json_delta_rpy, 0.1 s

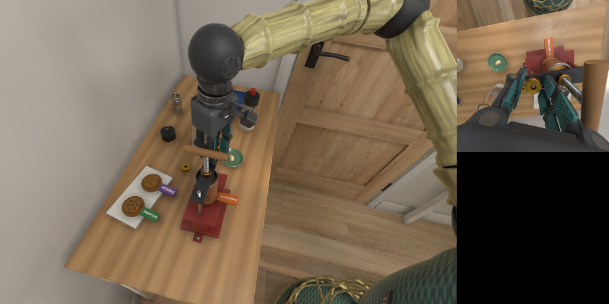R 671 -56 215, 0 1 -100, 13 99 1, 34. Camera 489 228 628, 28 -56 -78, -85 -52 7

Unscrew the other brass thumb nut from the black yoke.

{"arm": {"rotation": {"roll": 0.0, "pitch": 0.0, "yaw": -0.3}, "grip": 0.00}}
